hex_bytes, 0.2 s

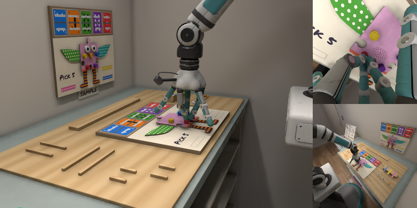R 99 279 878, -1 100 1, 64 0 77, 0, tips 0 -6 147, 100 -32 140, 5 3 150, -6 5 149, -102 -33 139. Base. Camera 336, 0 27 96, 100 0 0

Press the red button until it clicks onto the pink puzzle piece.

831854738800800800FFF8008008007F280481080080080080080080080980480D800800800
